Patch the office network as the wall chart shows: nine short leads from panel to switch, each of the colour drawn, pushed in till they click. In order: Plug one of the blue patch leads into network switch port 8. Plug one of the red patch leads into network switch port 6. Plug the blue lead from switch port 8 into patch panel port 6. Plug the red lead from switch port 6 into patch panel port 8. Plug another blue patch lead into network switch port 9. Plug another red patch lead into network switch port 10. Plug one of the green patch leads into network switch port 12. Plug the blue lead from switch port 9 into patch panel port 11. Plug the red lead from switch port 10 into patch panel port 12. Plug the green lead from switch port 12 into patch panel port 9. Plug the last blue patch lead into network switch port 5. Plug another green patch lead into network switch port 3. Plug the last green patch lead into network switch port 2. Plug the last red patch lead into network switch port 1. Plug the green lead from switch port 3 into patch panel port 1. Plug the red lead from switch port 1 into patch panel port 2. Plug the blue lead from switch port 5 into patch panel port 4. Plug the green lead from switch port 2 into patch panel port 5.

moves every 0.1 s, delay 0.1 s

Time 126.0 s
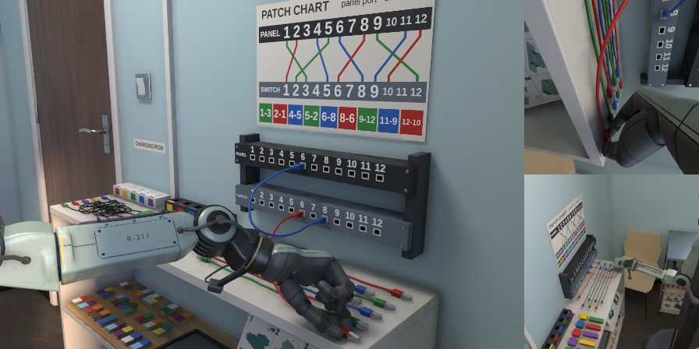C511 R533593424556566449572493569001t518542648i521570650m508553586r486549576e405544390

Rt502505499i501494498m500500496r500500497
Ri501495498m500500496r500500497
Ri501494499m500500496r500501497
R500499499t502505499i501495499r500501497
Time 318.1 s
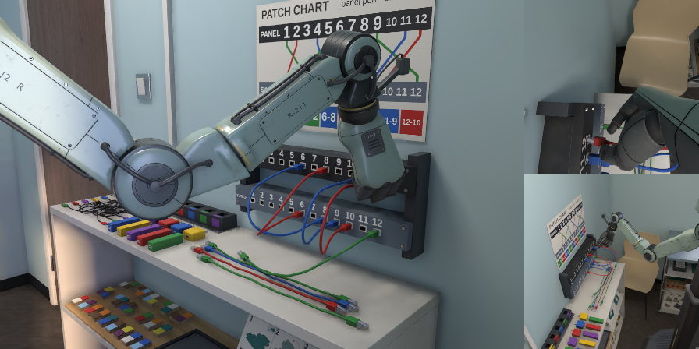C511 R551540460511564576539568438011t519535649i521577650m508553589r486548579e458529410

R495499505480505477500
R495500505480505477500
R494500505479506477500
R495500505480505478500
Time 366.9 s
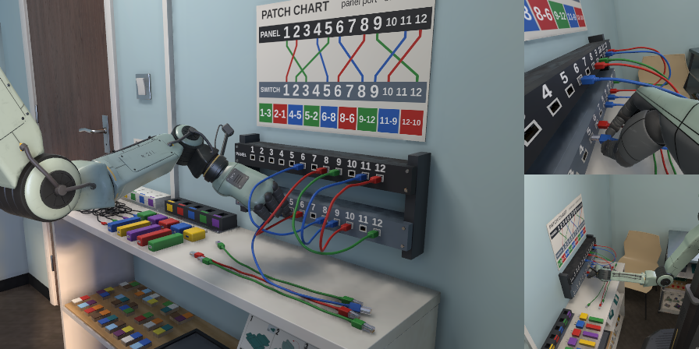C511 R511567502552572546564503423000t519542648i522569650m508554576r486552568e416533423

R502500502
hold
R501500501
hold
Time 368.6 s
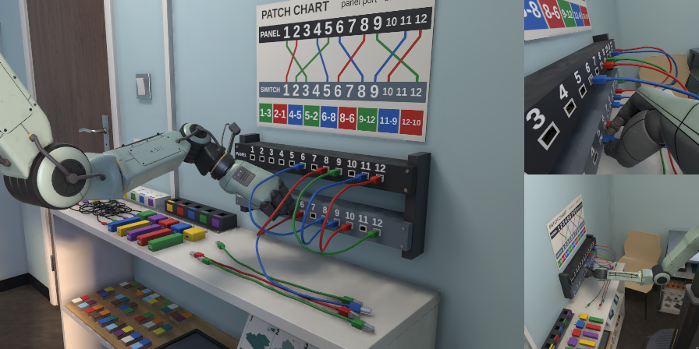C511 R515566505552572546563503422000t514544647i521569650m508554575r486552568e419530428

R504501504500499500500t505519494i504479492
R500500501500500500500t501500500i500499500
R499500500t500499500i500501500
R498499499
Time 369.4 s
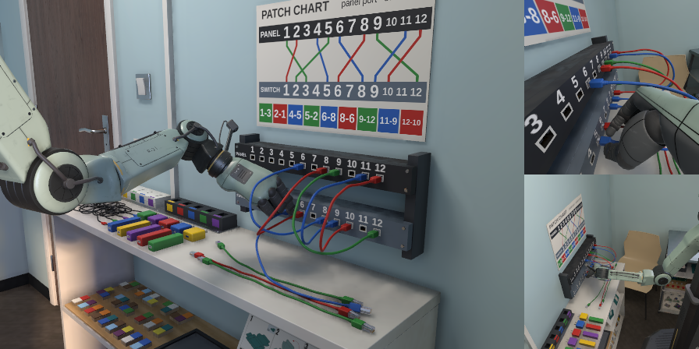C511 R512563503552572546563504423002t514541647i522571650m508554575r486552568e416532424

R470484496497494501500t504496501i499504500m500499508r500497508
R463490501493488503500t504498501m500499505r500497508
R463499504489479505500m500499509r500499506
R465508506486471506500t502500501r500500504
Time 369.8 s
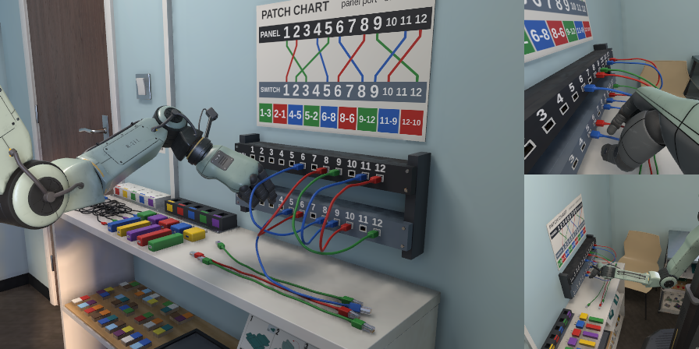C511 R498557502543577547573501432009t518537648i521576650m508553582r486548576e409536417

R473512503484468505500m500500506
R481513499484468504500
R486515496486468504500m500500502
R489517494487468503500
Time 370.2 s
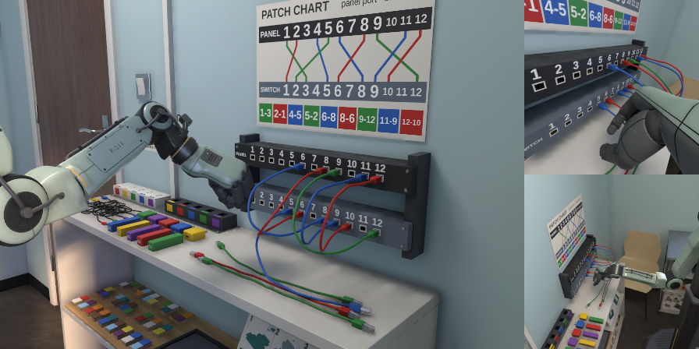C511 R485563502515590541596495474008t519537649i521576650m508552588r486549579e407539409

R491518492488468501500m500500501
R492519492490468501500
R492520492491469500500
R492520493492470499500
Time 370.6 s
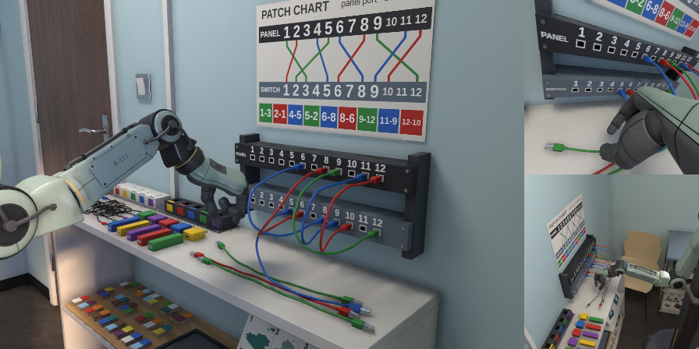C511 R480572498497596527597497522008t519537649i521576650m508552589r486549579e406541403

R492521493493470498500
R492521493494470498500
R493519493495473498500
R494514495497481499500
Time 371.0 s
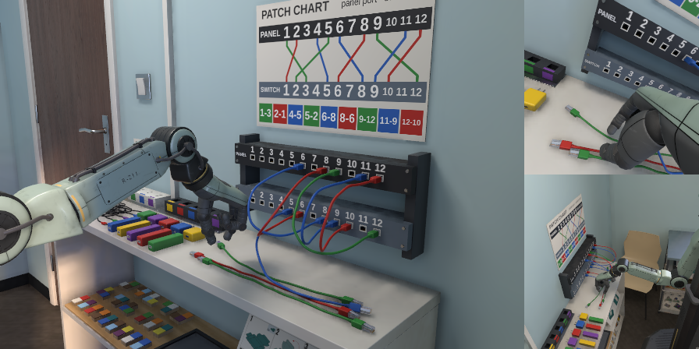C511 R477581495490599513578499563008t519537649i521576650m508552589r486549579e407541400

R496508497498489499500
hold
R500501499500499500500
hold
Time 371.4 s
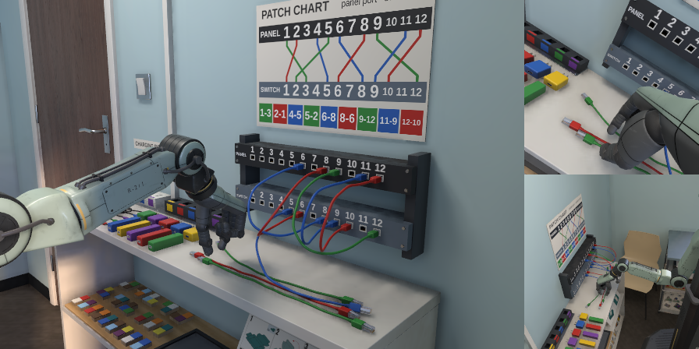C511 R475584494490599509568500574008t519537649i521576650m508552589r486549579e407541400

hold
R498505500495500504500t500497500i500502500
R497509499491500509500t500494500i499505500
R497510499489500510500
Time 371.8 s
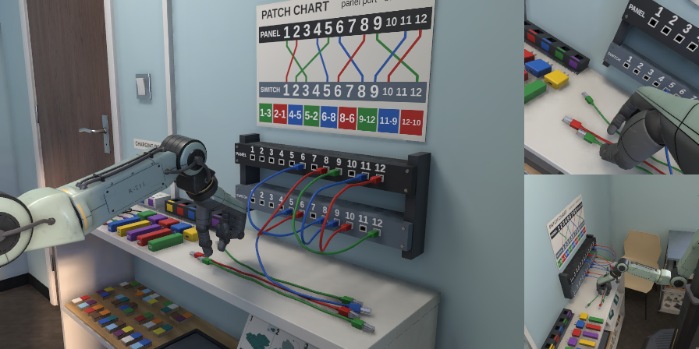C511 R474585493486599505567506574010t519536649i521577650m508552589r486549579e410540403

R498510499489499509500
R498510499493499506500i500501500
R499509499
R500506500
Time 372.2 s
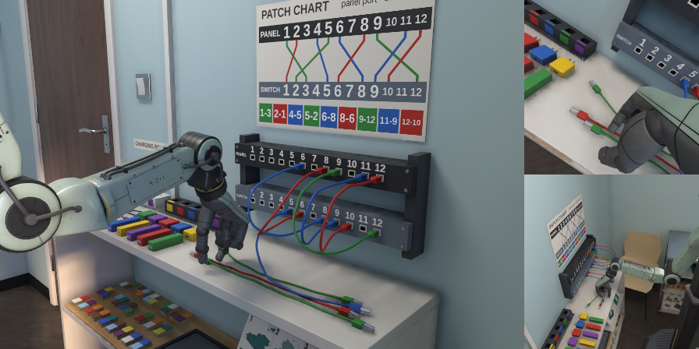C511 R473590492474596493565523572016t519531649i520581650m508552589r486549579e414538408

R501505501
R503504504
R505503507i499504501
R507503510
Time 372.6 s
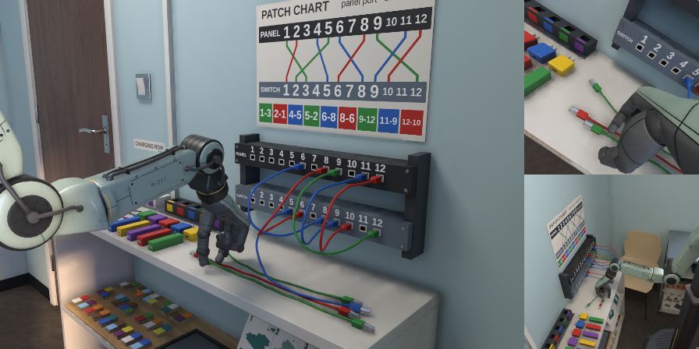C511 R474591493475596493565523572014t519531649i521576649m508552589r486549579e416538409

R508502511i498508502
R507502509i498511502
R506501507i498511502
R504497504i498512502
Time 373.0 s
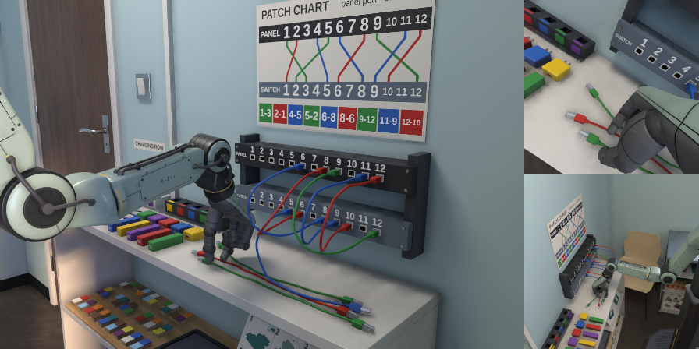C511 R477590497474596493565523572014t519531649i521576649m508552589r486549579e419536413

R501492501501500499500i498512502
R497489496505500495500
R493489491509500492500i500498500
R491490488511500491500i501494499
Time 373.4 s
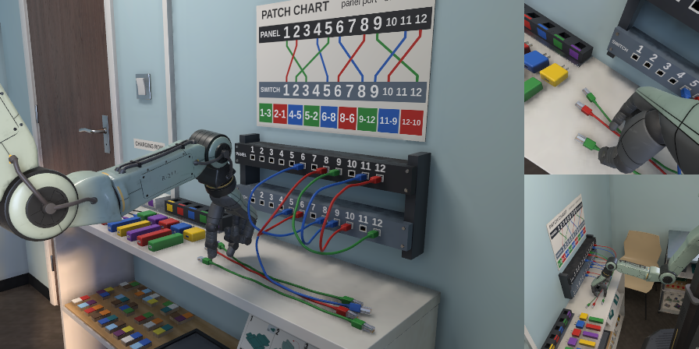C511 R477587497479598497566516573020t519531649i519588651m508552589r486549579e414538408

R492491489511500491500i501494499
R496494494507500494500
R499498499
hold
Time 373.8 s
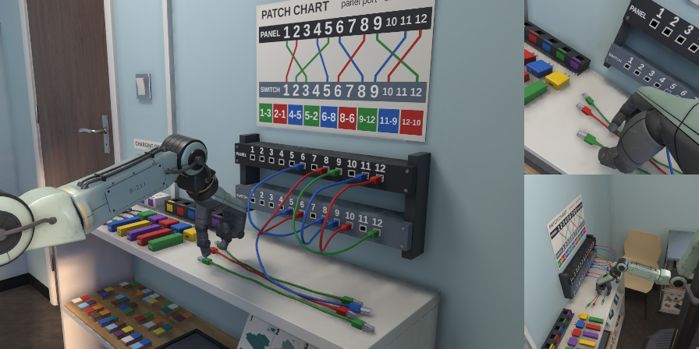C511 R475584494490599510567500574017t519531649i520582650m508552589r486549579e407541400

hold
R497503502t500502500i500497500
R494506504t500503499i500496499
R491510507t501507498i501492498m500500497r500500498
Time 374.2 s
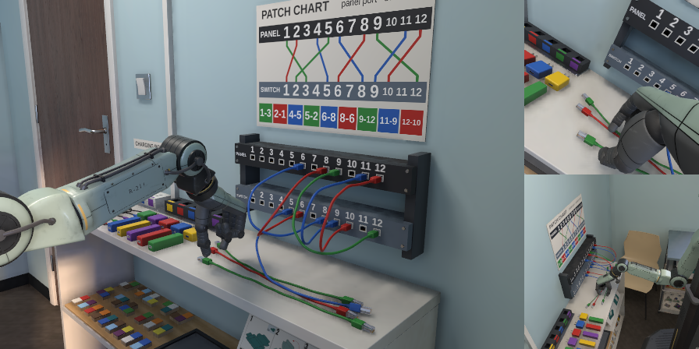C511 R474585495489599510567500574016t519532649i520581650m508552589r486549579e407541400

R490513509t501500500i500499500m499500500r500500501
R492514507499501500500t500502500i500497500m499500500r500499500
R495513504t500503500i500496500m500500497r500500497
R498509502t500499500i500501500m500501501r500500501
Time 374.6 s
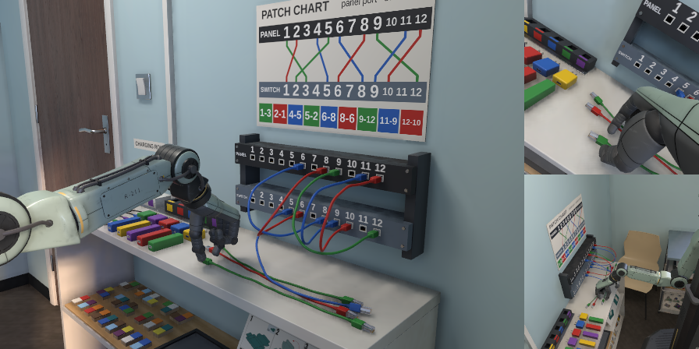C511 R471590498489599509567501574012t520534648i521578650m508552588r486548579e406541401

R499505501t500499500
hold
Rt500499501m500500501
hold
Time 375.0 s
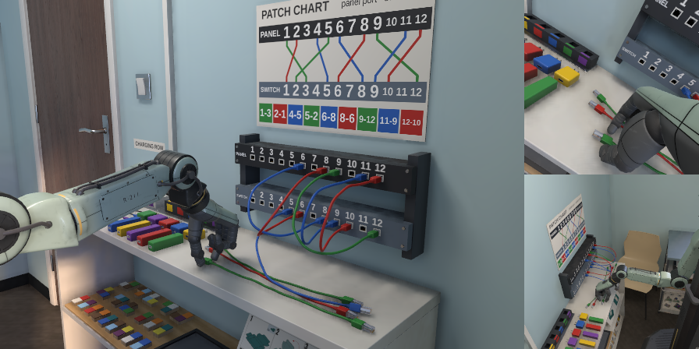C511 R470592498490599509568501574012t520535649i521578650m508553589r486548580e406541401

hold
Rt500501500
Rt500505500i500496500
hold
Rt500505500i500496500
R500502500t500505500i501496500
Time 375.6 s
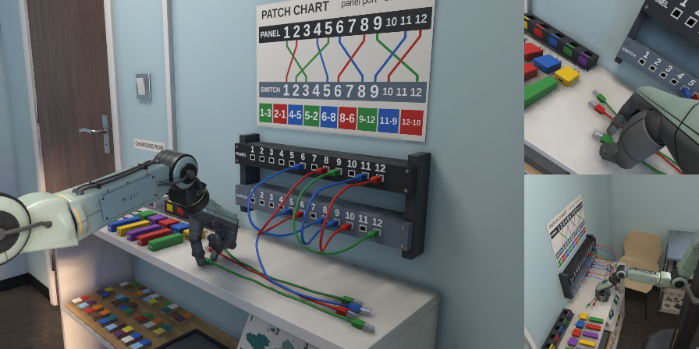C511 R470592498489599509568501574006t520538649i521575650m508553589r486548580e406541401

Rt500505499i501496500
Rt500506499i501496500
Rt500506499i500496500
Rt500503499i500497499r500500499
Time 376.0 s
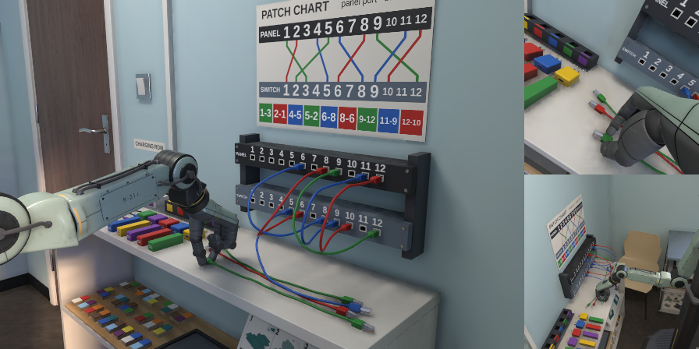C511 R470592498489599509568501574002t520541649i522571650m508553589r486548580e406541401

Rt501508498i501493498m500500497r500500497
Rt501512496i502489496m500500496r500500496
Rt501513496
Rt501513496i501488496m500500496r500500496
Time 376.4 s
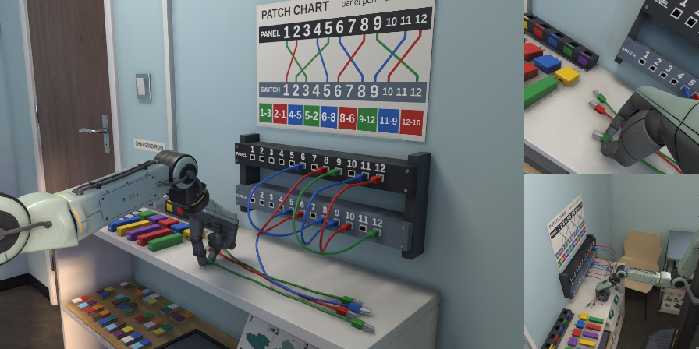C511 R470592498489599509568501574000t520542648i522570650m508553586r486549577e406541401

Rm500500496
Rm500500496r500500497
Rm500500496r500501497
hold
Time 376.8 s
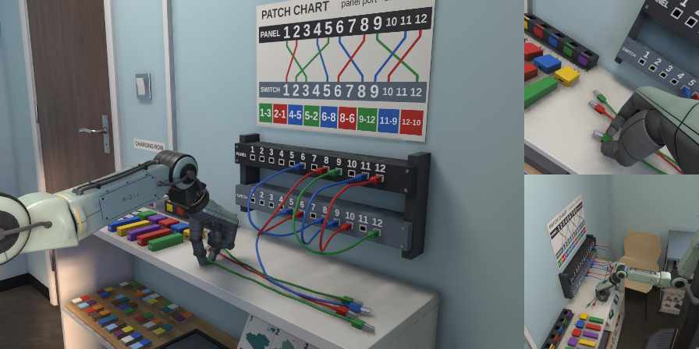C511 R470592498489599509568501574000t519542648i521570650m508553581r486549573e406541401

R500501500m500500496r500501497
R500499500
R501496500m500501497r500501497
R502490500500503500500
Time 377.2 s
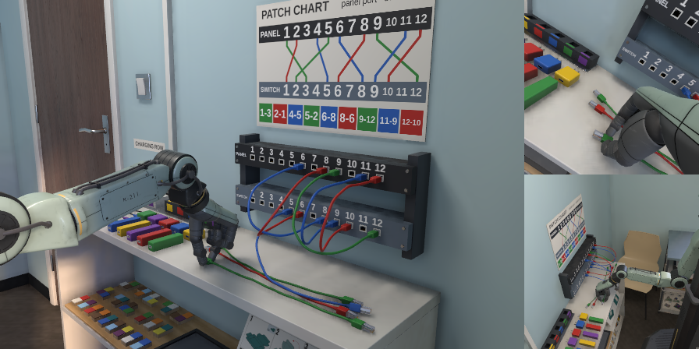C511 R470592498489599509568501574000t519542648i521570650m508553577r486550569e406541401

R504485500499508500500
R507483501498514501500i502488496m500500499r500501499
R510483501497519501500
R512483502497524501500
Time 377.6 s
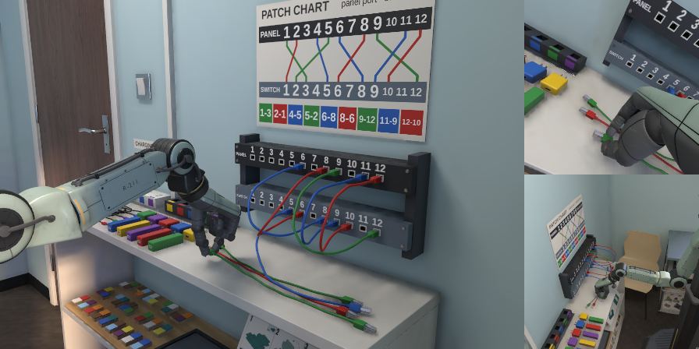C511 R473585498490599508581503559001t519542648i521570650m508554576r486551568e407541404

R513485502497527502500
R513485502497529501500
R512486503498529501500
R512486503499530500500
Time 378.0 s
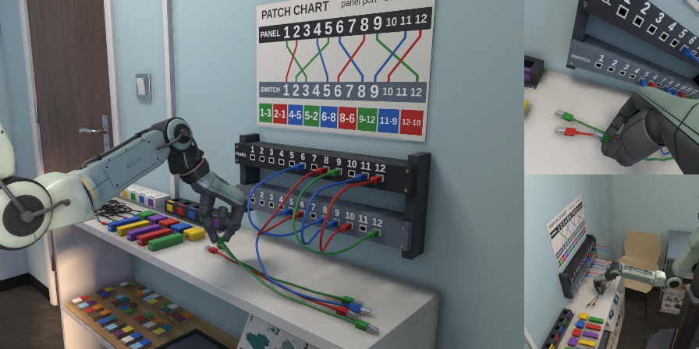C511 R479578500491599510598507520001t519542648i521570650m508554576r486551568e410538412

R512486503499530499500
R511485503499530499500
R511486504500531498500
R510486504500531497500
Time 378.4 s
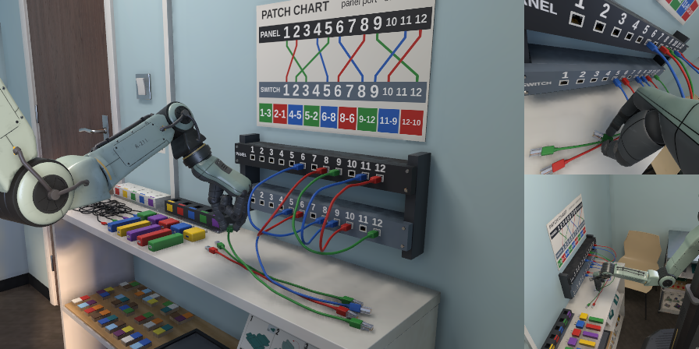C511 R484572501498599512596505474001t519542648i521570650m508554576r486551568e414533424

R510486504499530497500
R510487505499528497500
R510489506499525497500
R510491506499519497500
